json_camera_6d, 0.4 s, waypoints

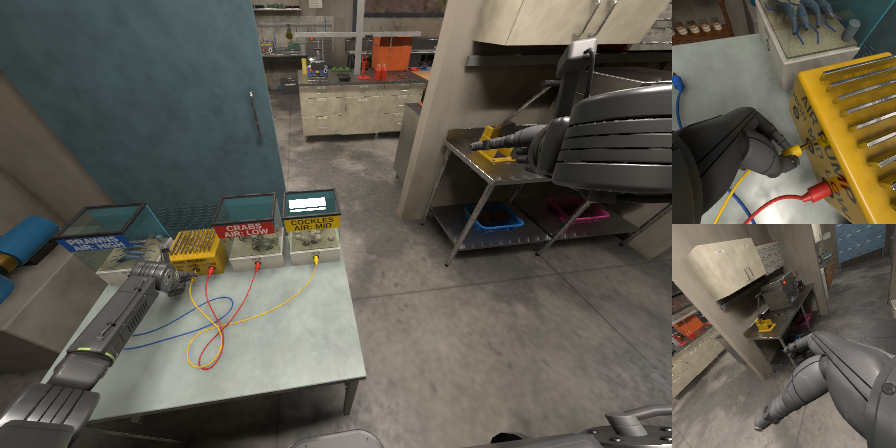R 265 -125 359, -28 -23 93, 96 -10 26, 81, tips 13 -10 103, 18 89 104, 3 90 105, -11 90 102, -24 88 86. L -479 178 745, 34 11 93, 86 -45 -26, 4, tips 15 -28 105, 13 -51 105, 6 -38 54, -8 -36 48, -18 -35 43. Base. Camera 684, 0 -73 -68
{"right": {"position": [0.265, -0.125, 0.359], "rotation": [-0.036, -0.967, -0.254, 0.961, -0.104, 0.258], "gripper": 0.081, "thumb": [0.013, -0.010, 0.103], "index": [0.018, 0.089, 0.104], "middle": [0.003, 0.090, 0.105], "ring": [-0.011, 0.090, 0.102], "little": [-0.024, 0.088, 0.086]}, "left": {"position": [-0.479, 0.178, 0.745], "rotation": [-0.387, -0.888, 0.247, 0.857, -0.445, -0.259], "gripper": 0.004, "thumb": [0.015, -0.028, 0.105], "index": [0.013, -0.051, 0.105], "middle": [0.006, -0.038, 0.054], "ring": [-0.008, -0.036, 0.048], "little": [-0.018, -0.035, 0.043]}, "base": [0.000, 0.000, 0.000]}

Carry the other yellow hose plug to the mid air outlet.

{"right": {"position": [0.265, -0.125, 0.358], "rotation": [-0.037, -0.966, -0.255, 0.961, -0.104, 0.258], "gripper": 0.081, "thumb": [0.013, -0.010, 0.103], "index": [0.018, 0.089, 0.104], "middle": [0.003, 0.090, 0.105], "ring": [-0.011, 0.090, 0.102], "little": [-0.024, 0.088, 0.086]}, "left": {"position": [-0.479, 0.174, 0.748], "rotation": [-0.387, -0.889, 0.247, 0.858, -0.445, -0.258], "gripper": 0.000, "thumb": [0.015, -0.035, 0.103], "index": [0.014, -0.044, 0.103], "middle": [0.005, -0.037, 0.054], "ring": [-0.008, -0.035, 0.047], "little": [-0.018, -0.035, 0.044]}, "base": [0.000, 0.000, 0.000]}
